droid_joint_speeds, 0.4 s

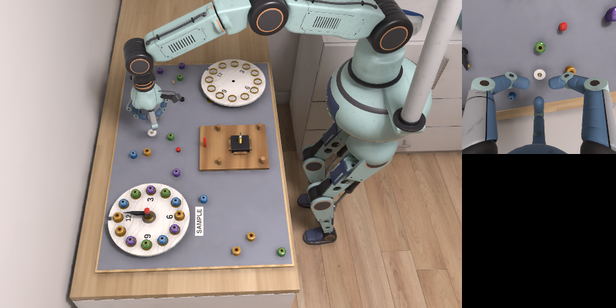R joints -11 62 45 -1 69 -35, 669 128 83, -1 0 -100, 69 72 0, 34, tips 0 -25 132, 22 13 132, -22 13 132. Torso joints 309. Base. Camera 469 1031 1126, -3 -59 -81, -100 4 0

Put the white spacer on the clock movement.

[0.01, 0.14, -0.17, 0.00, 0.04, -0.01, 0.76, 0.000, 0.000, 0.000, 0.000, 0.000, 0.000, 0.000, 0.000, 0.000, 0.000, 0.000, 0.000, 0.000]
